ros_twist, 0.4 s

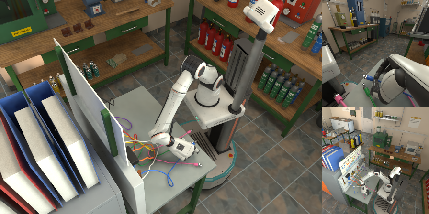R 316 268 29, -48 -28 -83, -50 87 0, 0, tips 25 59 155, 26 79 157, 9 64 89, -14 61 79, -31 60 72. Base. Camera 831 953 1409, -26 -58 -77, -92 39 1

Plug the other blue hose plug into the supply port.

twist: {linear: {x: 0.000, y: 0.000, z: 0.000}, angular: {x: 0.00, y: 0.00, z: 0.00}}
gripper: {position: 0.000}
thumb: {thumb_x: 0.000, thumb_y: 0.000, thumb_z: 0.000}
index: {index_x: 0.000, index_y: 0.000, index_z: 0.000}
middle: {middle_x: 0.000, middle_y: 0.000, middle_z: 0.000}
ring: {ring_x: 0.000, ring_y: 0.000, ring_z: 0.000}
little: {little_x: 0.000, little_y: 0.000, little_z: 0.000}
cmd_vel: {linear: {x: 0.000, y: 0.000}, angular: {z: 0.000}}
